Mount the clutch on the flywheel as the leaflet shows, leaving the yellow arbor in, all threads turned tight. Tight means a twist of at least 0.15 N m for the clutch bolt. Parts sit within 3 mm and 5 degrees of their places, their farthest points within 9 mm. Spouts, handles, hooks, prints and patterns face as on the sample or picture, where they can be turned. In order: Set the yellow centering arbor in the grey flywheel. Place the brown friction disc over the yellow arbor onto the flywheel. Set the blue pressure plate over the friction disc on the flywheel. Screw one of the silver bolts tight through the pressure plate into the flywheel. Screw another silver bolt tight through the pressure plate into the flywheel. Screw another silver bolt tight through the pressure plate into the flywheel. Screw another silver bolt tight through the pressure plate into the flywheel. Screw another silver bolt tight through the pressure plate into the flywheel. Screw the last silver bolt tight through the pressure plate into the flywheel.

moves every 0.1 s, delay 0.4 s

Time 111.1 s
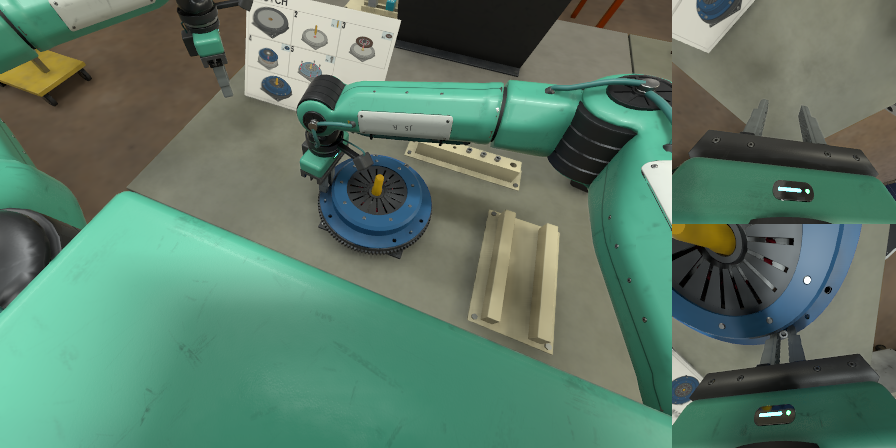C562 R493630345500600500449500414012e580557310 L436604397500600499533499406046e372549330

R500500498500501500505
hold
R501499499
R501498499
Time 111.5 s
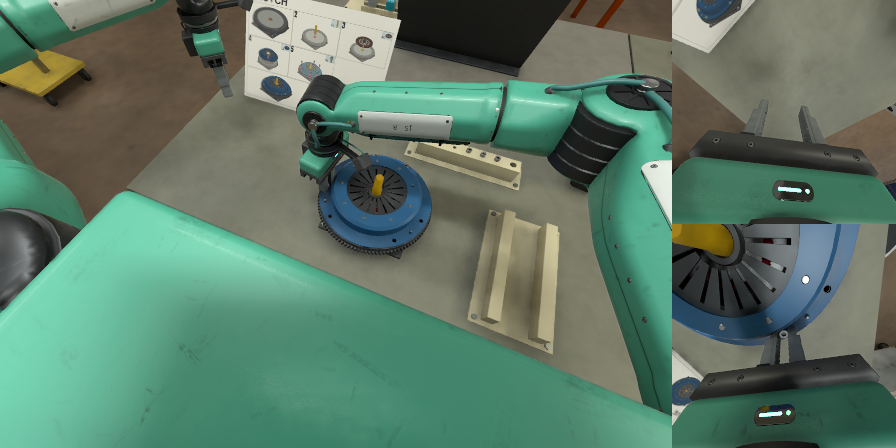C562 R493630345500600500447500415014e580557310 L436604397500600499533499406046e372549330

R501495499
R500487499
R500478499
R502476499
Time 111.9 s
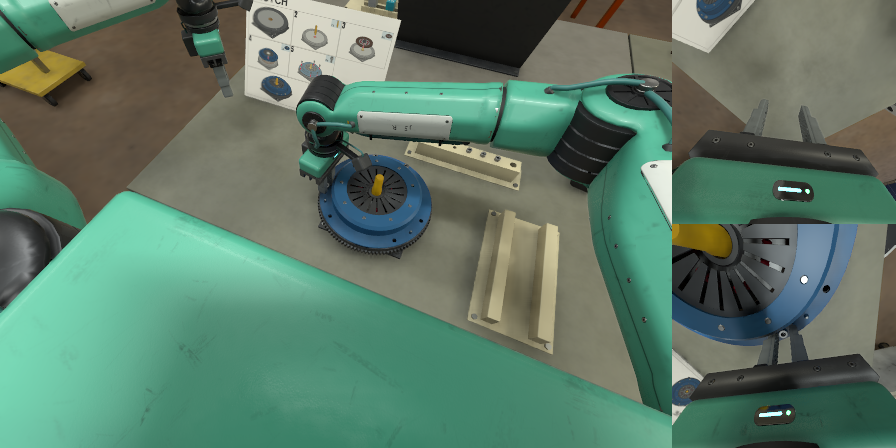C562 R494630345500600500447500415017e580557310 L436605397500600499533499406046e372549330

R505480500
R513488502e509492498
R522494506500499500500e516496496
R532498509e522499494
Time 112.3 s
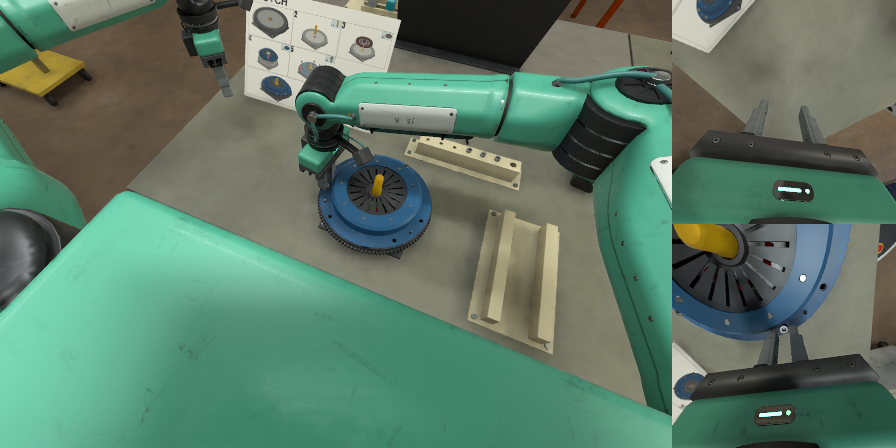C562 R494624345500600500447500415017e581553310 L436604397500600499533499406046e372549330

R541500512500499500500e527501492
R546499514e530500490
R549499514500499500500e531498488
R549499513e529500488 Le502500502
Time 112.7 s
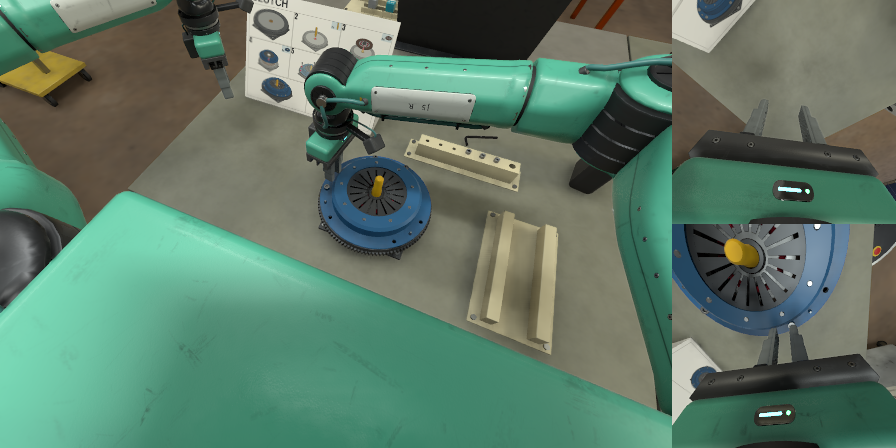C562 R501621347500600500448500415017e588552308 L436606397500600499533499406046e372550330

R548499514500499500500e526501488
R548499515e524501488
R549500514500499500500
R548499514501498500500
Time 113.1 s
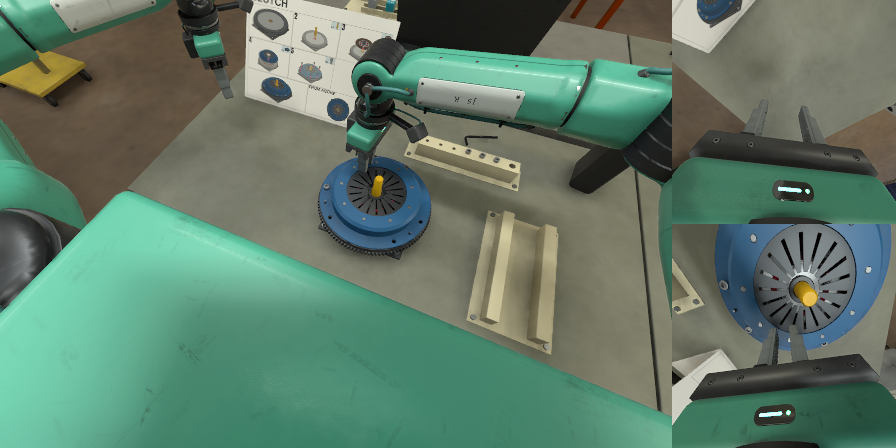C562 R521620354500600500449500414017e602550303 L436605397500600499533499406046e372549330

R548500514
R548499514500499499500
R549499515500499499500
R549499515500499500508
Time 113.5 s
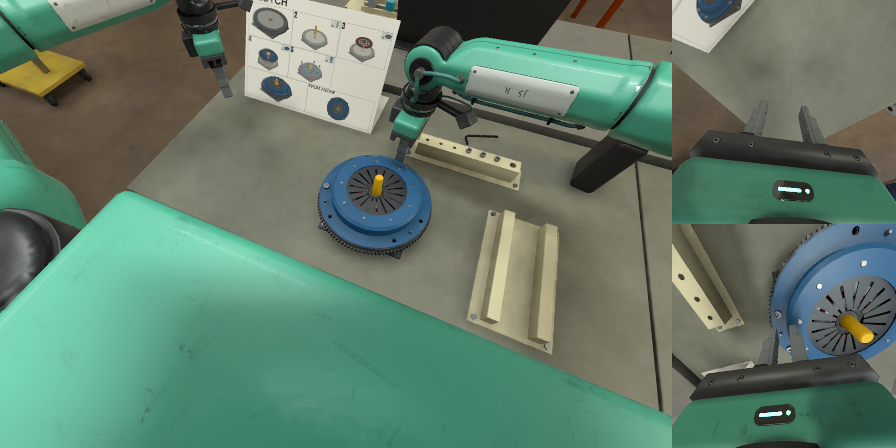C562 R542620361499600500450500413017e613550296 L436605397500600499533499406046e371549330

R547499514500499500500
R542499512501499500500
R535500510501499500500
R525504507
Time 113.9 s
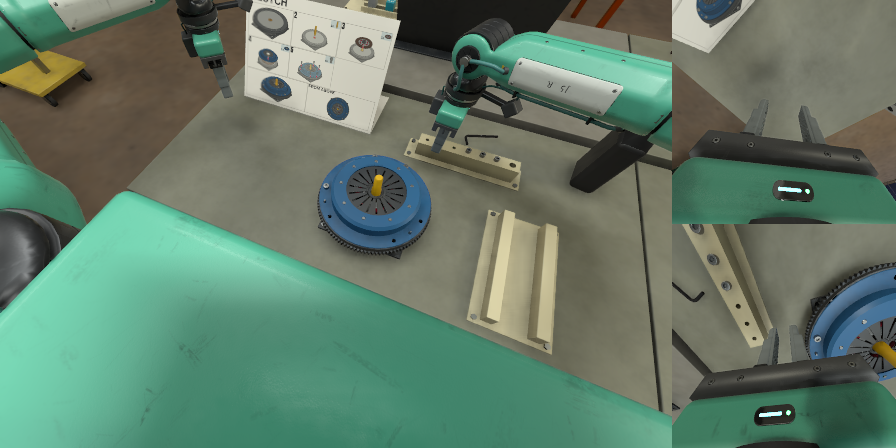C562 R563620368500600500452500412017e620551292 L436605397500600499533499406046e371549330

R514510503
R507517500
R503522499
R501522499
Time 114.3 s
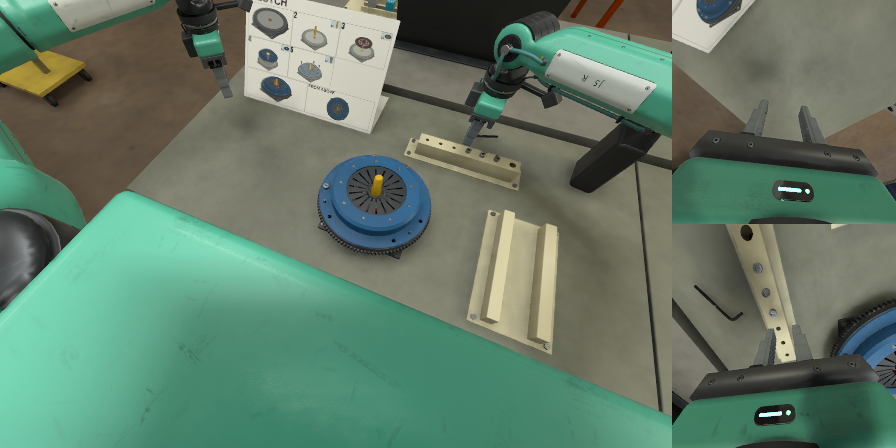C562 R580620374499600500453500412025e623552289 L436605397500600499533499406046e371549330

R500517499
R500510499
hold
hold
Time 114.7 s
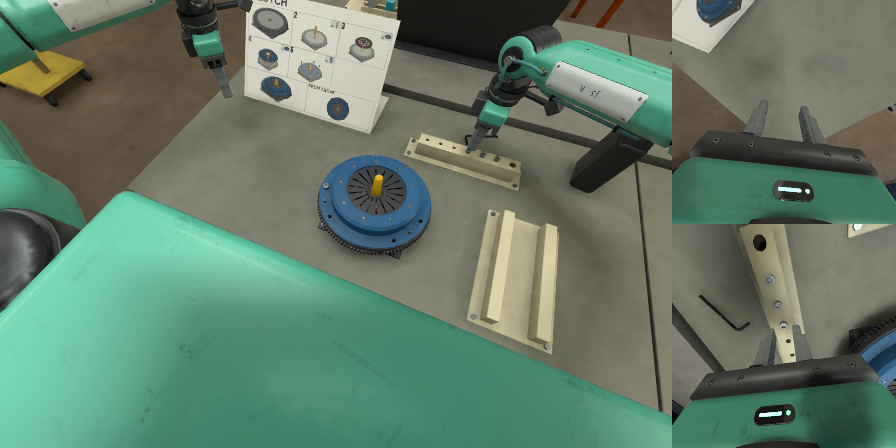C562 R583629374499600500453500412025e622557289 L436605397500600499533499406046e371549329

hold
hold
hold
R500499499500500500485
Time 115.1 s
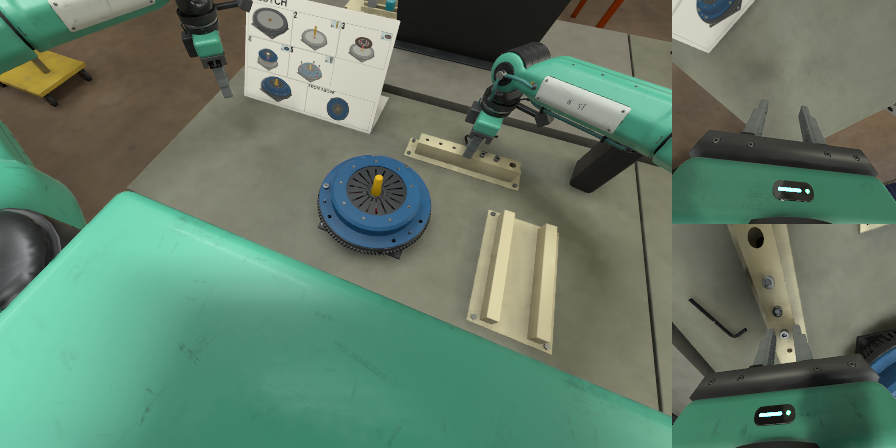C562 R583633374500600500453500412025e622559290 L436605397500600499533499406046e371549329

hold
hold
R501499498500500500496
hold
hold
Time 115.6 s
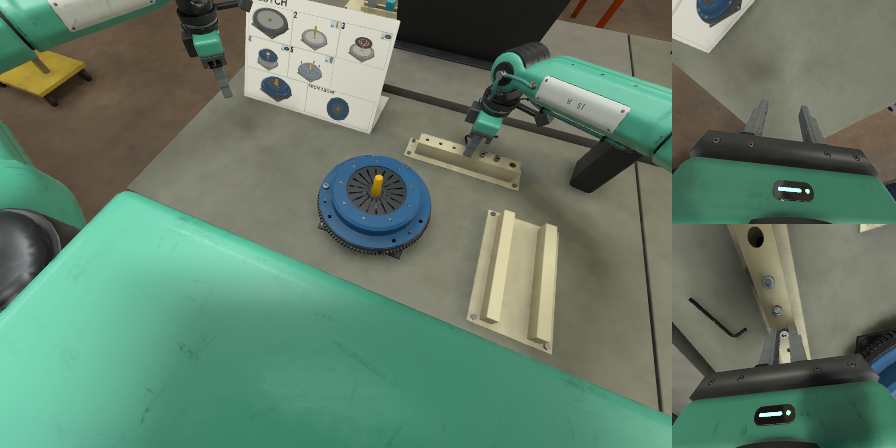C562 R583633374500600500453500412012e622559290 L436605397500600499533499406046e371549329

R500498499
R500495499
R500487499
R500478498
R500473498
R500475497
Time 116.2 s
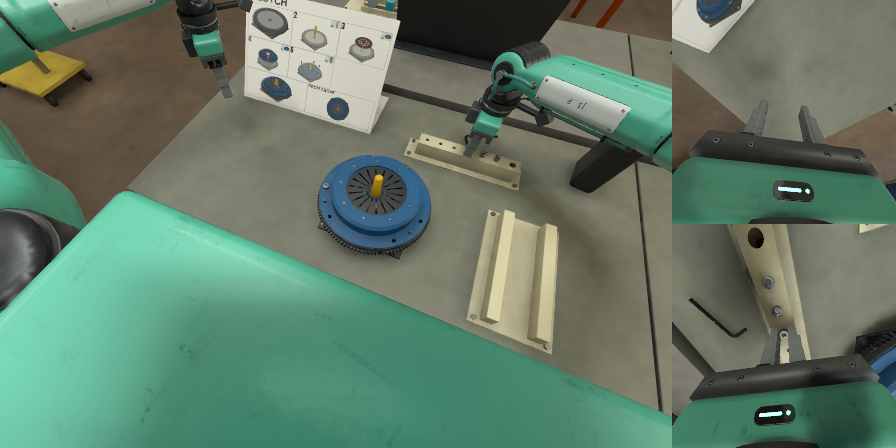C562 R583632374500600500453500412012e622558290 L436605397500600499533499406046e371549329

R496482492500499500500
R491490486
R485496477500498500500e506494495
R478498468500497500500
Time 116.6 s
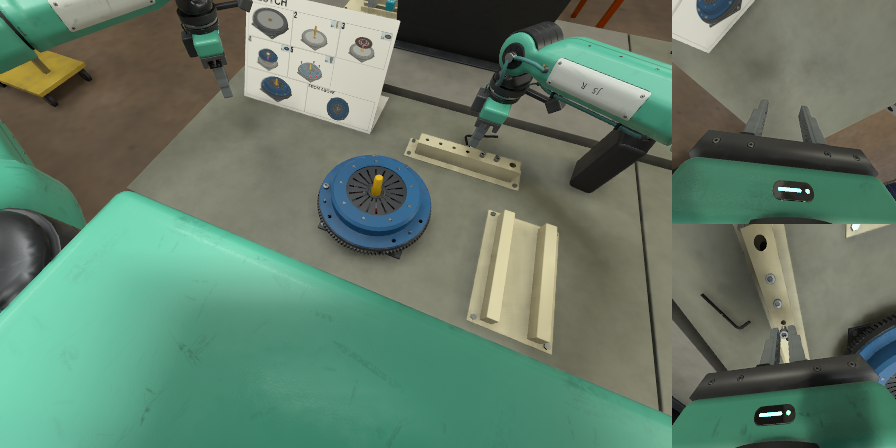C562 R583622374500600500453500412012e623553289 L436605397500600499533499406046e371549330

R474499462500497500500
R471500459500496500500
R470499458499496501500
R470499458499496501500
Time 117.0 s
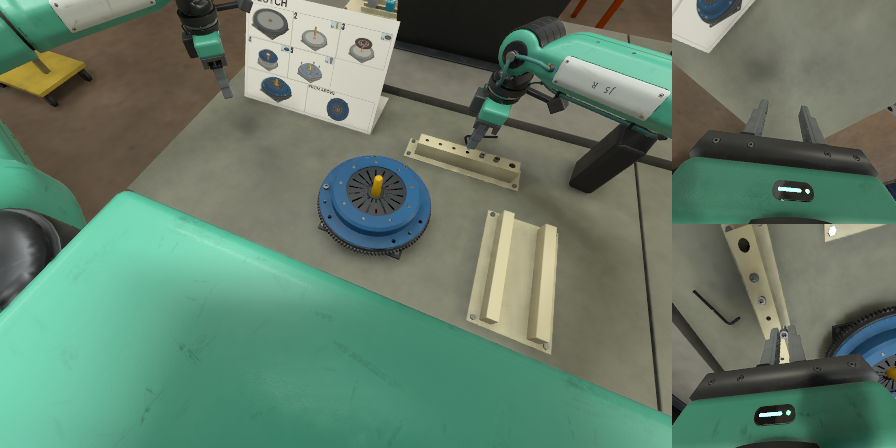C562 R576621365500600500456501410012e627551285 L436606397500600499533499406046e371549329

R470499458499497500500
R470499458499497500500e500498500
R471499459500496501500e497497502
R472499461500496501500
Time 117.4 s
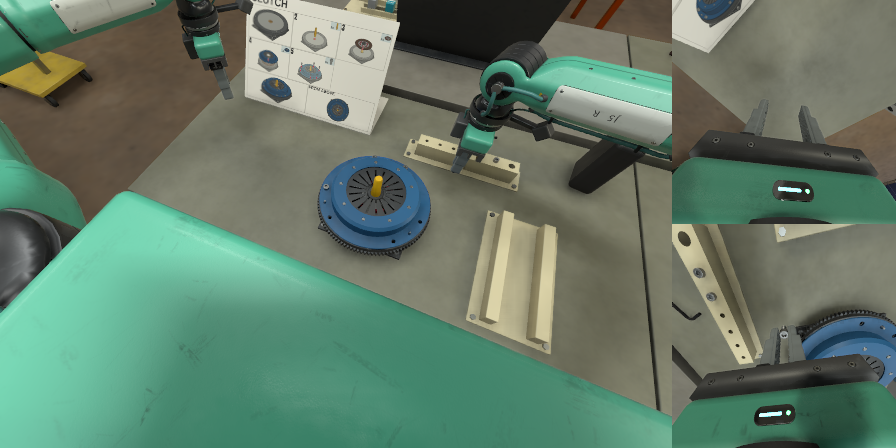C562 R563621347500600501461500408012e631550282 L436606397500600499533499406046e371549330

R477500467
R484501476499498500500
R490506484
R495511492
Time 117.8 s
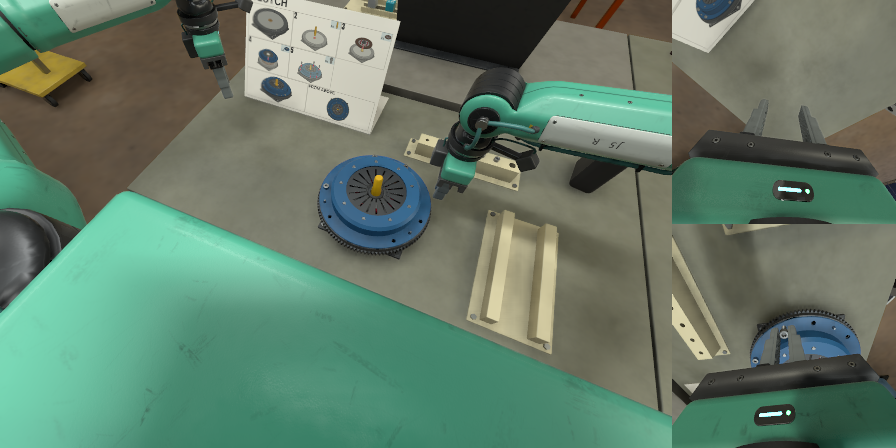C562 R552620332500600501466501406012e631548282 L436605397500600499533499406046e371549330

R498511496
R500507498
R501503499
R501501499
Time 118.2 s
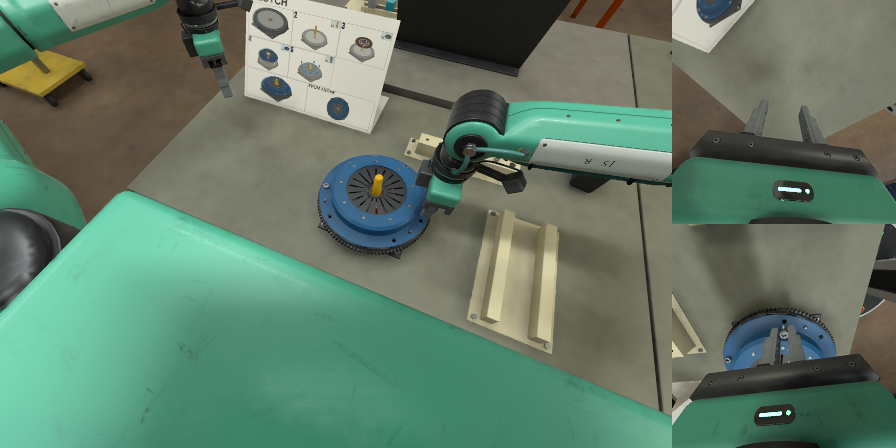C562 R545622323500600500468500405012e629550284 L436605397500600499533499406046e371549330

hold
R500499499
hold
hold
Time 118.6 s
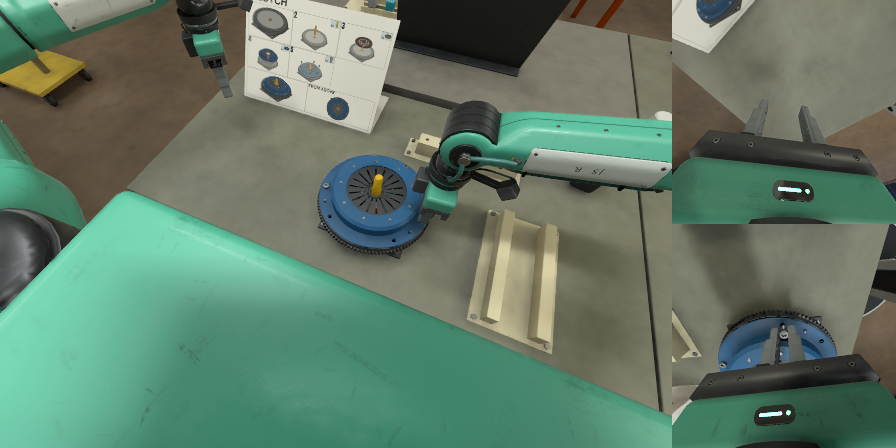C562 R545625323500600500468500405012e629551284 L436605397500600499533499406046e371549330

hold
R501500499
R501501500
R502502500
R502502500
R501503500
R500505499
R500506498501501500500
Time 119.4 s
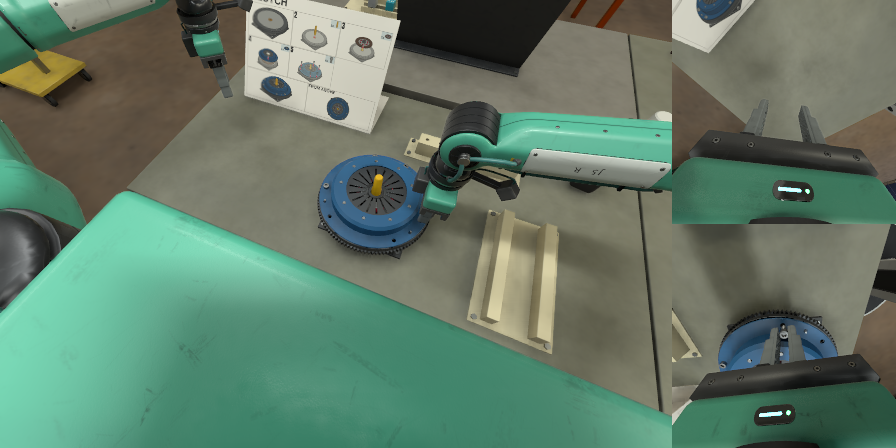C562 R545625323500600500468500405012e629552284 L436605397500600499533499406046e371549330

R501506499501503500500
R501505499500510500500
R500503499499517500500
R500501499500516500500
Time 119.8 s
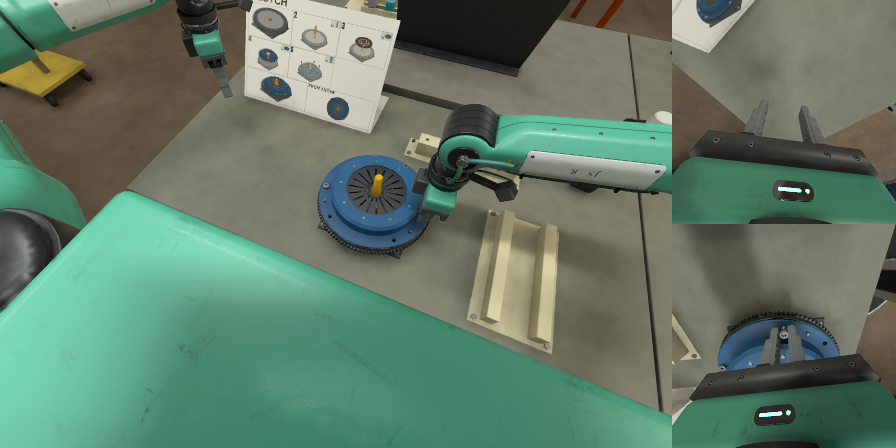C562 R545627323500600500468500405012e629553284 L436605397500600499533499406046e371549330

R500500499500512500500
hold
R500500499500502500500
hold
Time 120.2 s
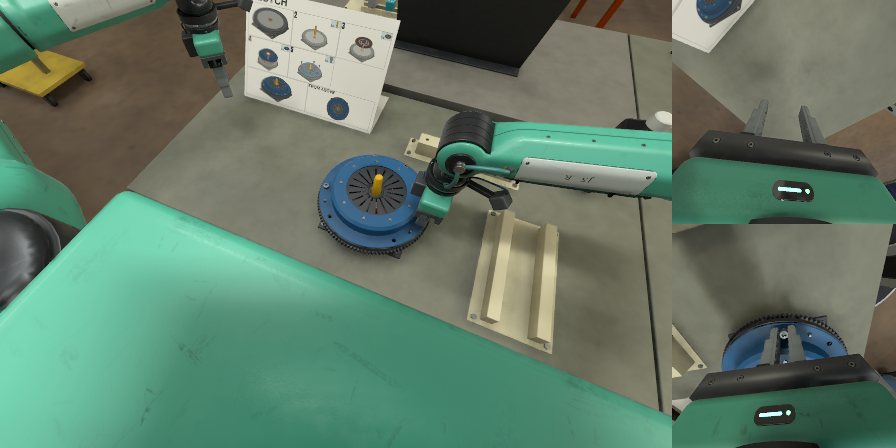C562 R545629323500600500452500412012e629555284 L436605397500600499533499406046e371549330

hold
R500500499500500500510
hold
R499500497
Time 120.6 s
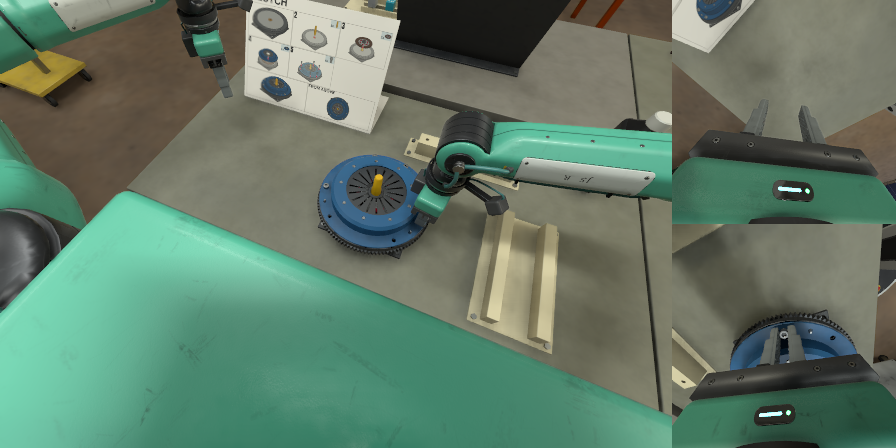C562 R545629323500600500445500417012e629555284 L436605397500600499533499406046e371549330

R498499494
R502498491
R510498490501500500492e508496492
R514499493e510496490
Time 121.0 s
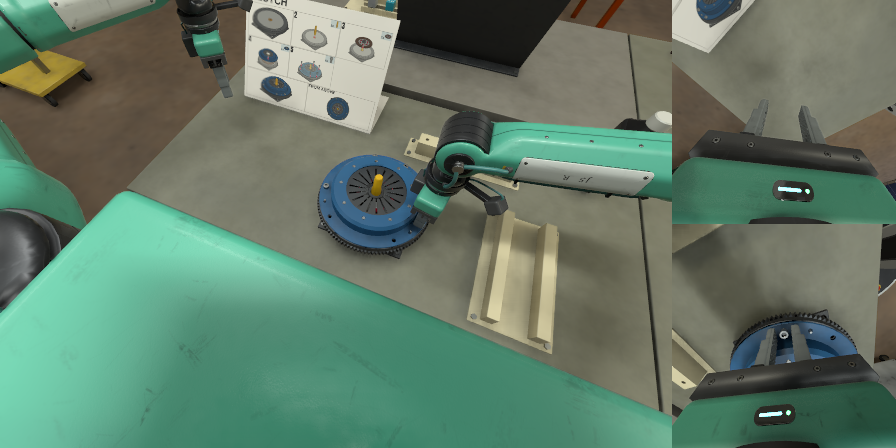C562 R545630323500600500445500417022e629555284 L436605397500600499533499406046e371549330

R512499500
R502499507
R491500513
R486500509
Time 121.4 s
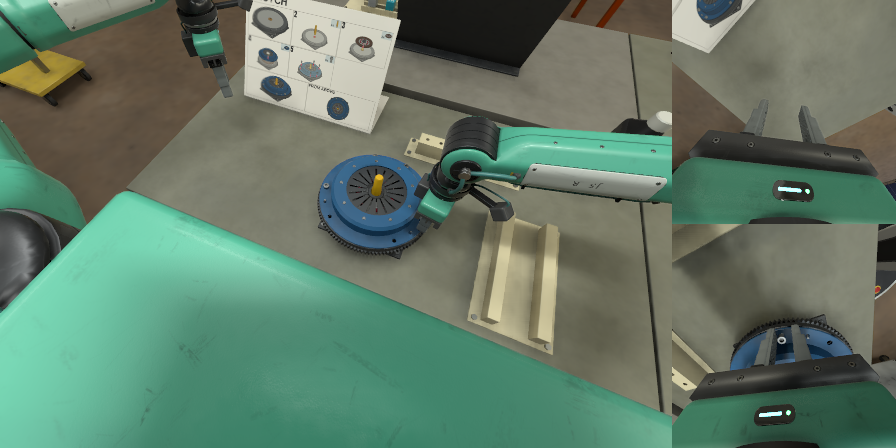C562 R548629320500600501444501417014e632554281 L436605397500600499533499406046e371549329

R486500502501500501500
R497499492
R511499486
R516499487
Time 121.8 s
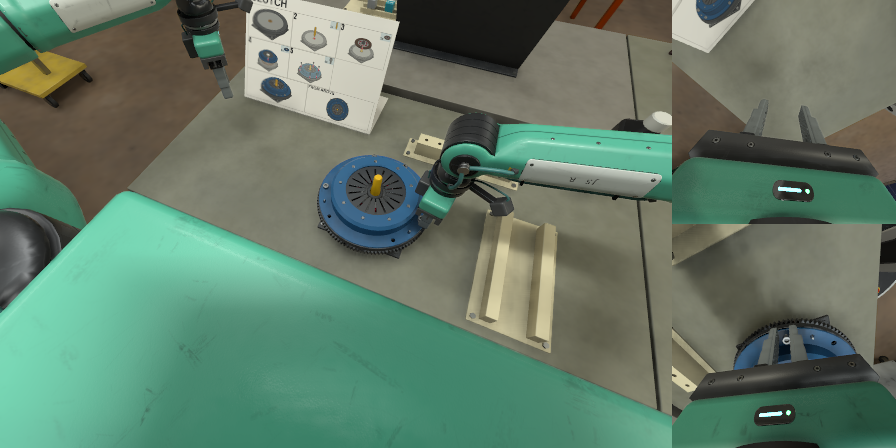C562 R546630324500600500445500417015e629555285 L436605397500600499533499406046e371549331

R512499495
R502499506
R491500514
R486500509
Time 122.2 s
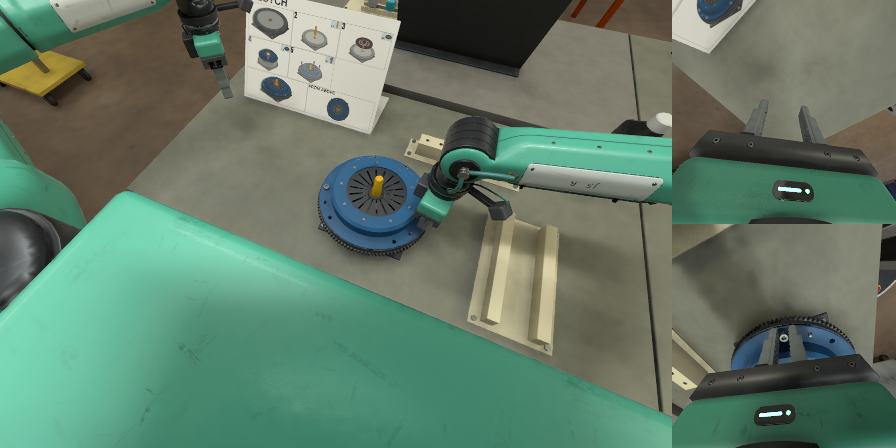C562 R548630320500600500445500417014e632555280 L436605397500600499533499406046e371549329

R487499501
R498499491
R511500486e510497490
R515500487
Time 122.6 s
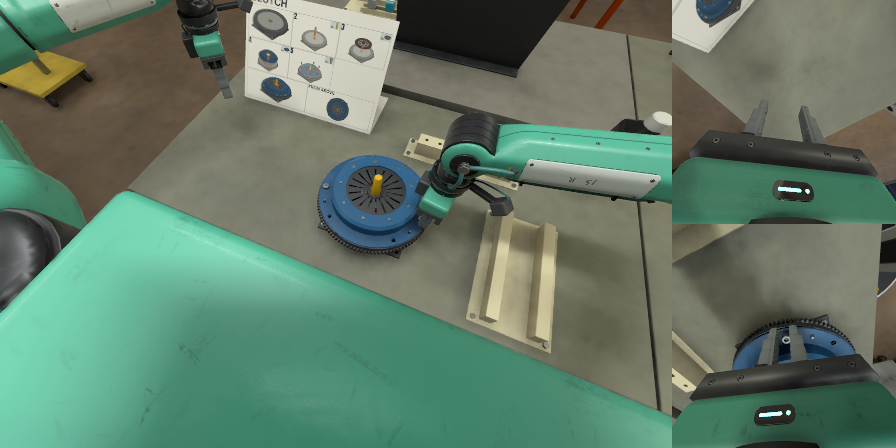C562 R546630324500600499445499416015e629556284 L436605397500600499533499406046e371549330

R512499495
R502499507
R491500514
R486500509
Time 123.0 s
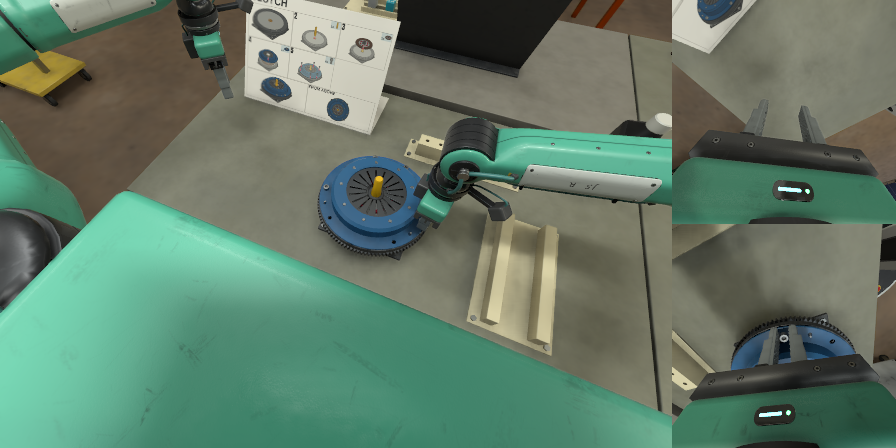C562 R548631320500600500445500417014e632555281 L436606397500600499533499406046e371549329

R487500501
R497500491
R511500486
R516500487
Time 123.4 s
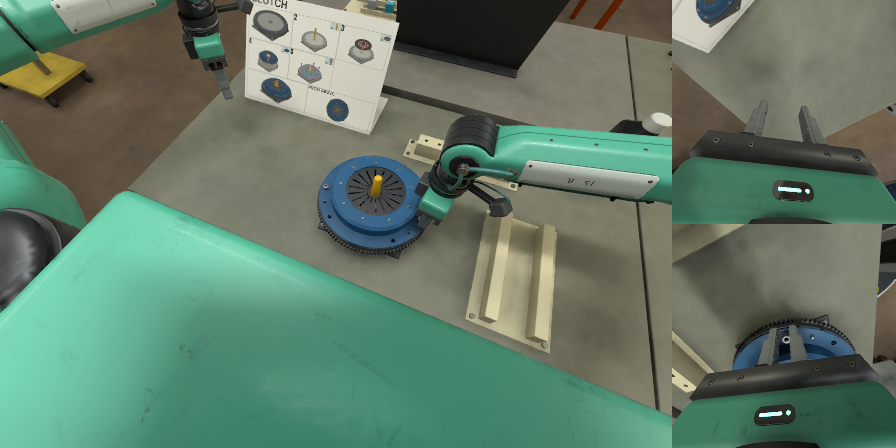C562 R546631324500600499445499416015e629556285 L436606397500600499533499406046e371549330

R513499495
R502499506
R491500514
R486500509
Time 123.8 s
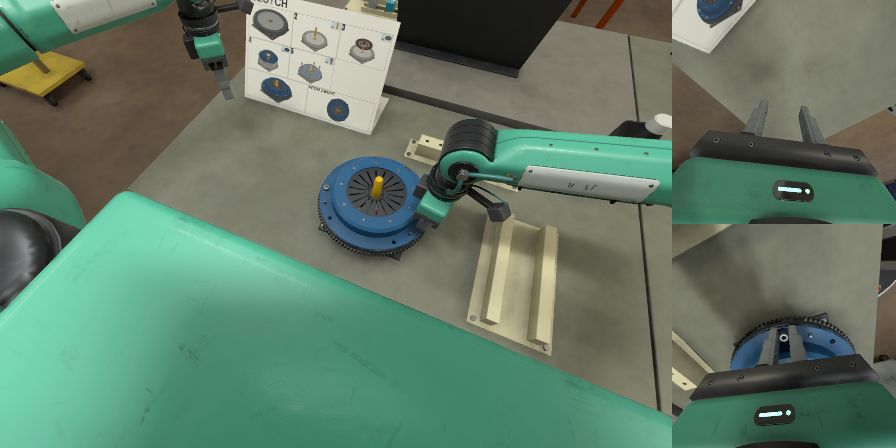C562 R548631320500600500445500417014e632556280 L436606397500600499533499406046e371549329

R486500501
R497500491
R511500486e509496491
R516500487e512497488
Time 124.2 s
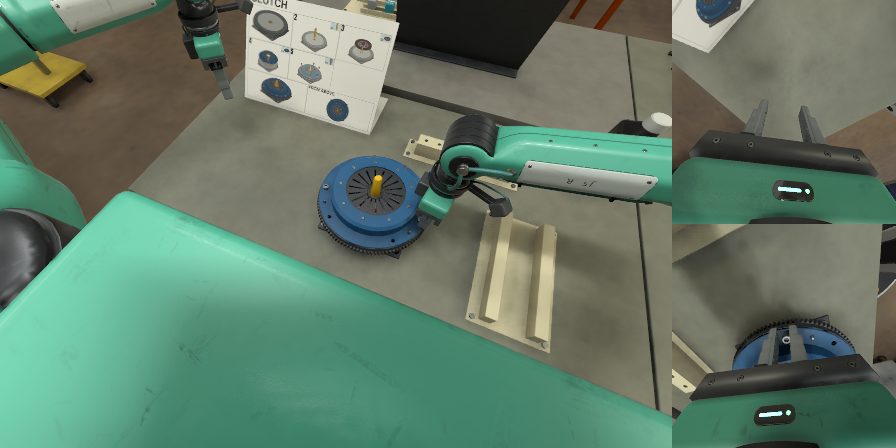C562 R546631324500600499445499416015e629556284 L436606397500600499533499406046e371549330

R513499495
R503499506
R491500513
R485499509
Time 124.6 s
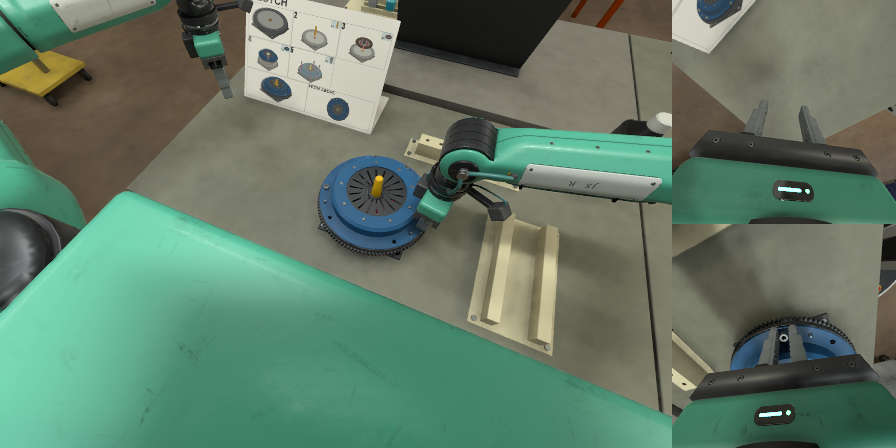C562 R548630320500600500445500417014e632554281 L436605397500600499533499406046e371549329

R485499502
R497500492
R511500486
R516500487
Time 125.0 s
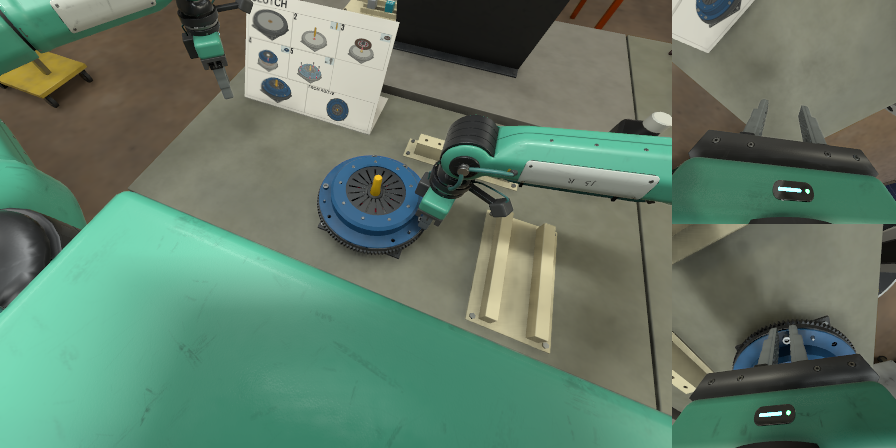C562 R546631324500600499445499416015e629555285 L436605397500600499533499406046e371549330

R512499495
R503499506
R491499514
R486500509
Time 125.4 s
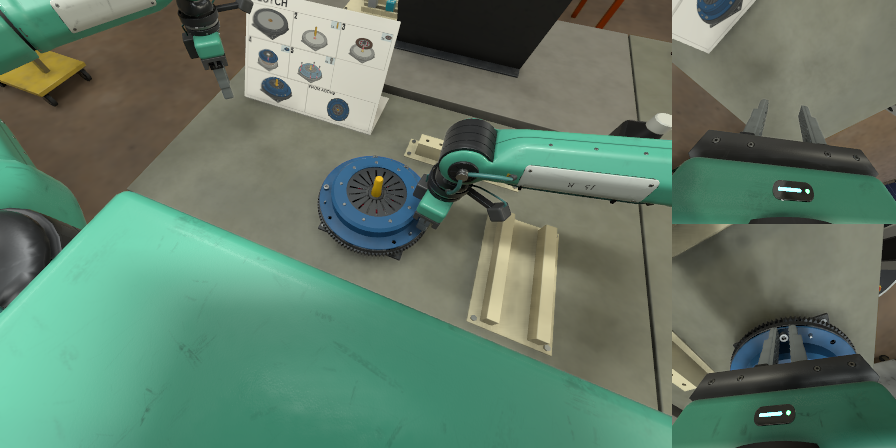C562 R548631320500600500445500417014e632555281 L436605397500600499533499406046e371549329

R486500502
R497499491
R511499486
R516499487e512496488
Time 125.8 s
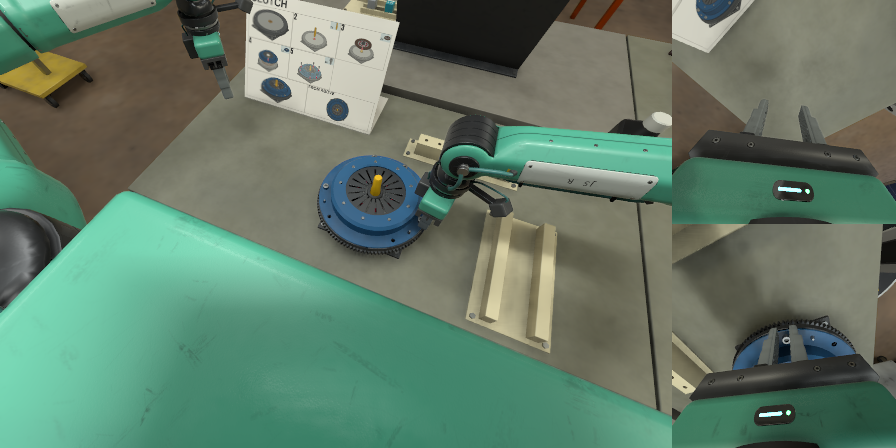C562 R546631324500600499445499416015e629556285 L436605397500600499533499406046e371549330

R512499495
R502499506
R491500514
R486500509
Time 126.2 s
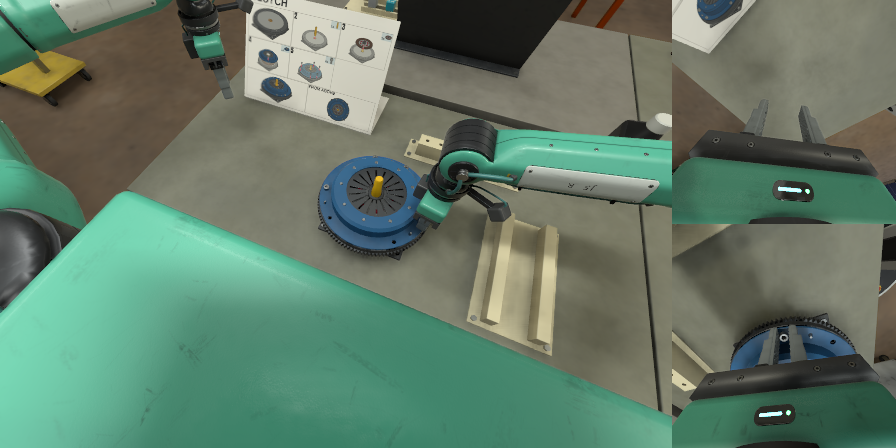C562 R548631320500600500445500417014e632555281 L436605397500600499533499406046e371549329

R487500501
R496500492
R510500486
R516500487
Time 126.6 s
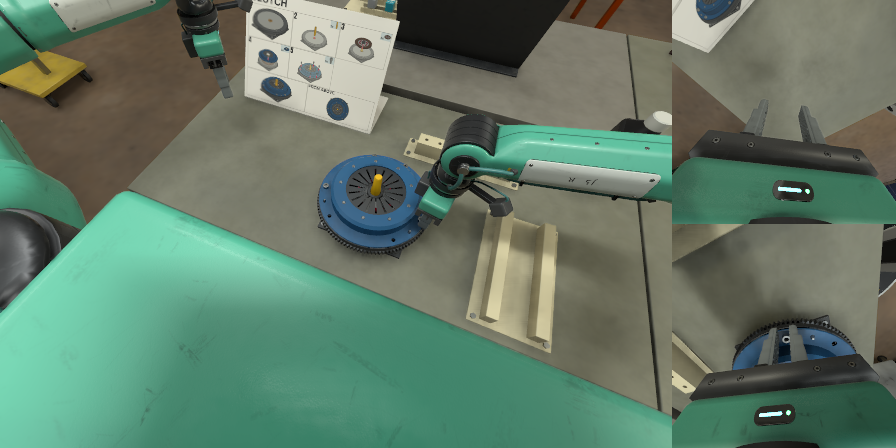C562 R546631324500600499445499416015e629555285 L436605397500600499533499406046e371549330

R514499494
R503499505
R491499514
R485500509
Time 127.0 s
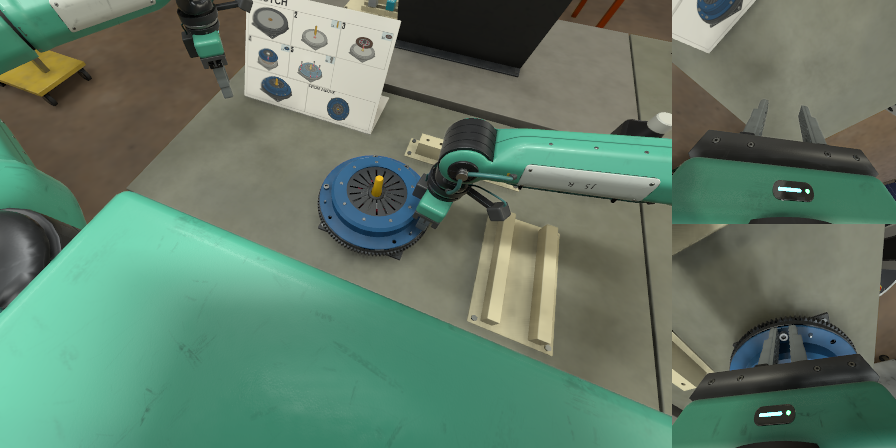C562 R548631321500600501445500417014e632555280 L436605397500600499533499406046e371549329

R482500502
R486500496
R504500490
R512499489
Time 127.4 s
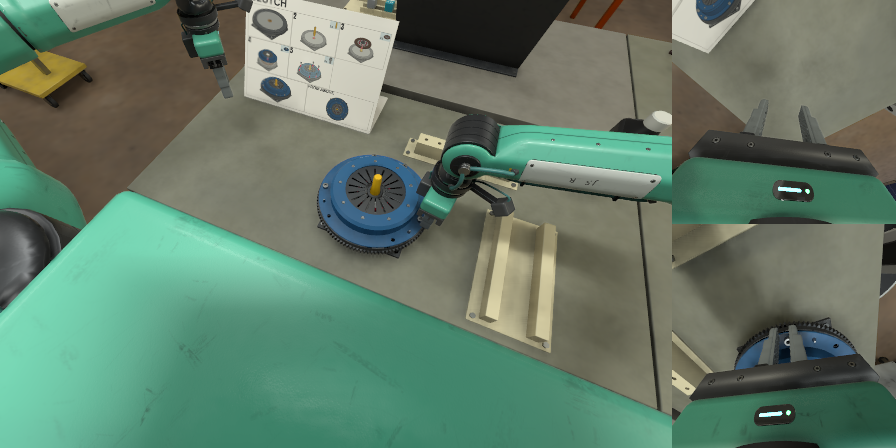C562 R547631323502600498445499416014e628555284 L435604398500600499533499406046e370549331

R513499494
R509499500
R504500502
R501500501
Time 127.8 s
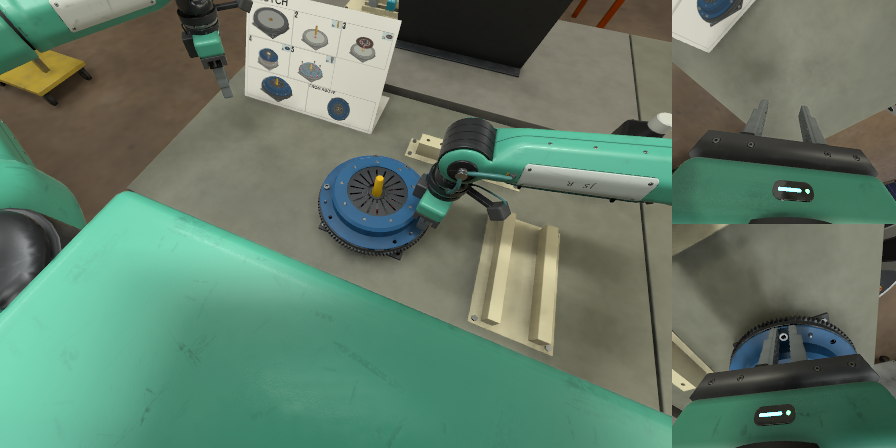C562 R548631321500600500445500417015e632555281 L436605397501600499533499406046e372549329

hold
hold
R495499503e493498507
R489499508
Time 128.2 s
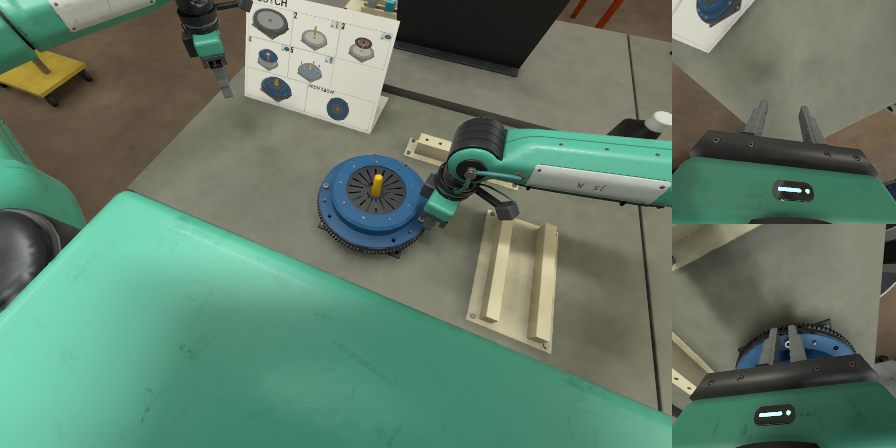C562 R550631322500600500445500417014e632555280 L436605397500600499533499406046e371549330

R486499503
R485499498
R490499496
R501499494501499501500
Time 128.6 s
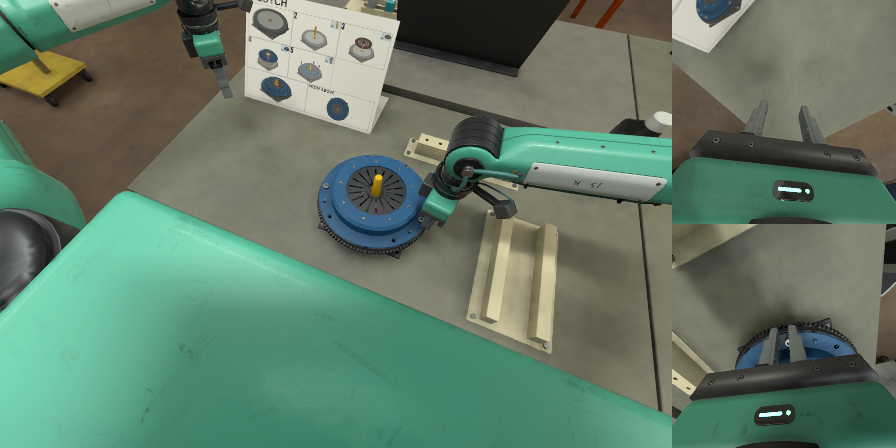C562 R548631323501600499445499417014e630555283 L436605397500600499533499406046e371549330

R501499497501492501500
R498499502500485501500
R497499502500483501500
R498500501500485500500
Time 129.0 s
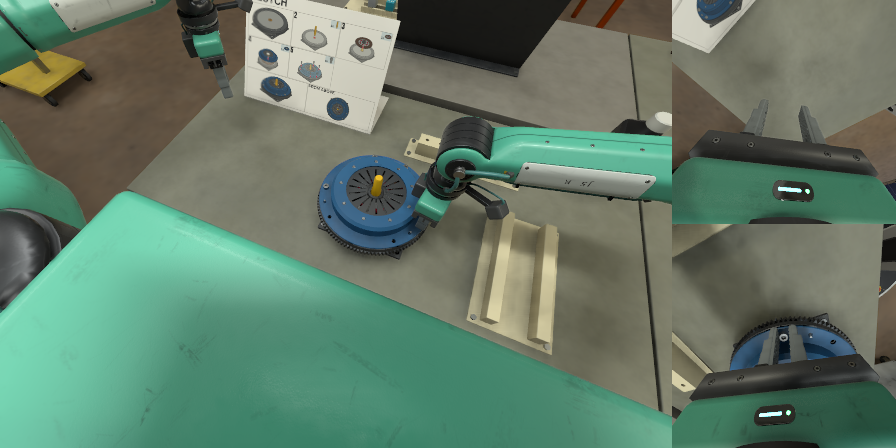C562 R547631321500600500445501416015e630555282 L436605397500600499533499406046e371549329

R500500500500491500500
hold
hold
R500499498500500500486
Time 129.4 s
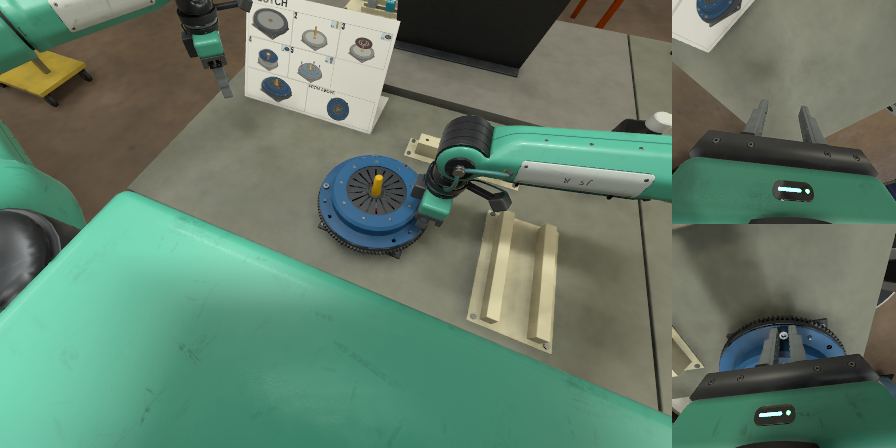C562 R545631323500600500466500406014e629555284 L436605397500600499533499406046e371549330

hold
hold
hold
R500499499500501500500
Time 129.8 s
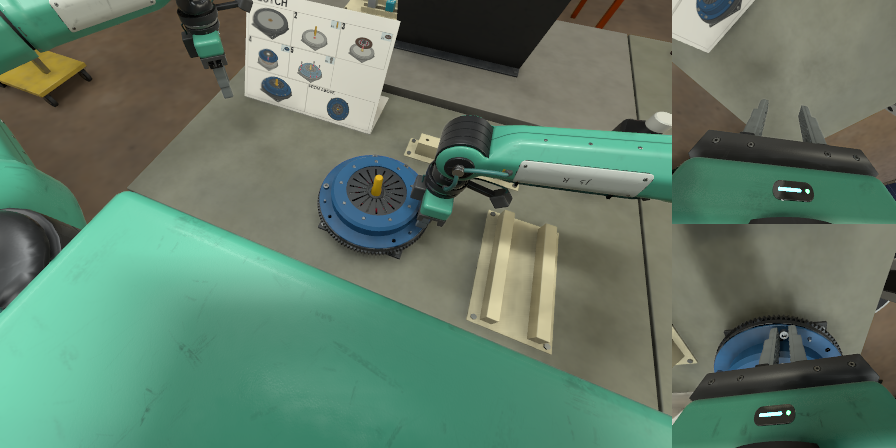C562 R546631323500600500468500405012e629554284 L436605397500600499533499406046e371549330

R500499499500510500500
R500499499500521500500
R501499499500527500500e500501500
R501499499500528500500
R501499499500527500500
R501499499500523500500
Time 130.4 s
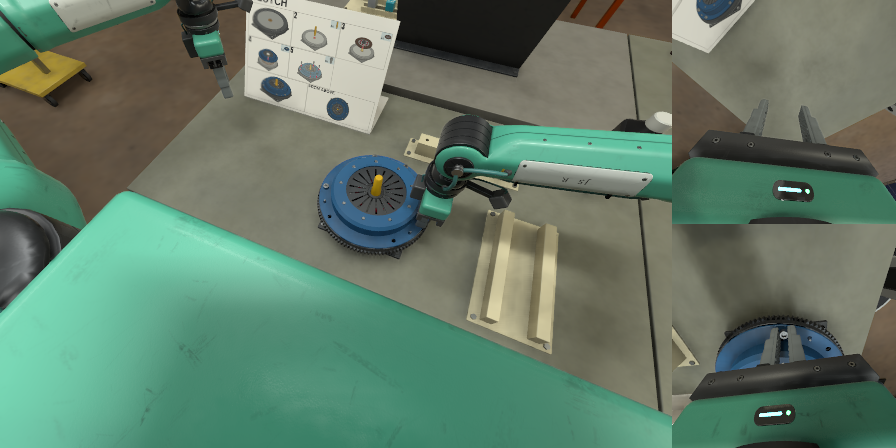C562 R545631323500600500458500409012e629555284 L436605397500600499533499406046e371549330

R501499499500514500500
hold
R501499499500499500500
R501499499500497500500
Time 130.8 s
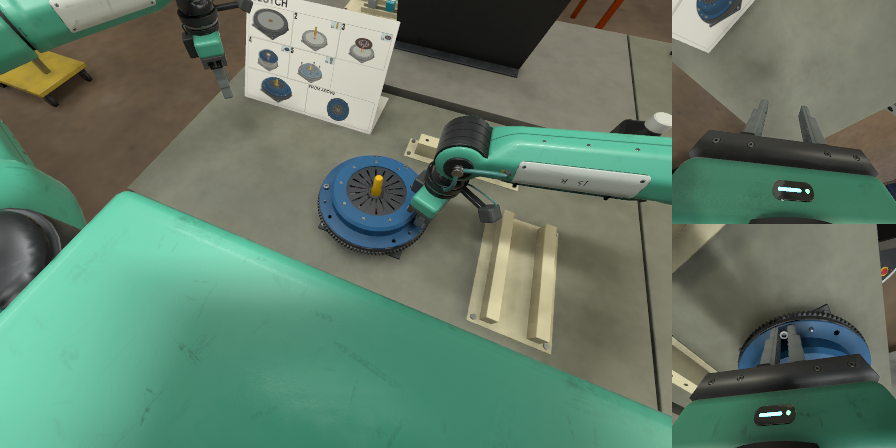C562 R546631323500600500426500433011e629556284 L436605397500600499533499406046e371549330

R501499499500497500500
hold
hold
R501499499501501500500
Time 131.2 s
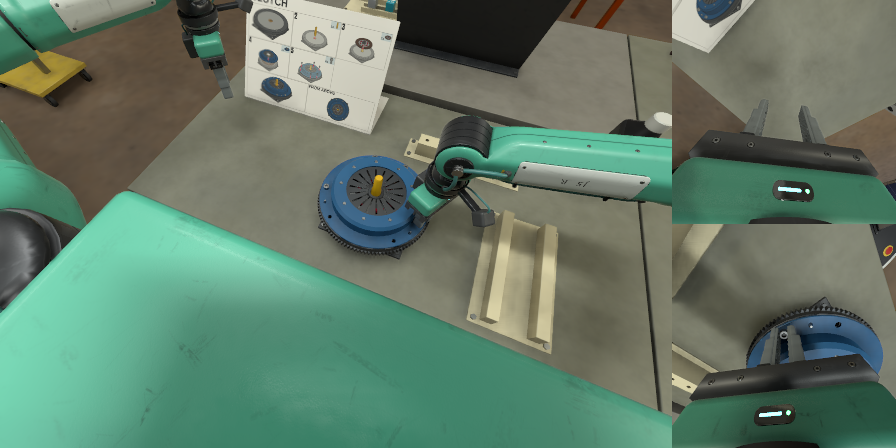C562 R546631323500600500421500438011e629556284 L436605397500600499533499406046e371549330

R501499499501502500500
R501499499500502500500
hold
hold
R501499499500500500510
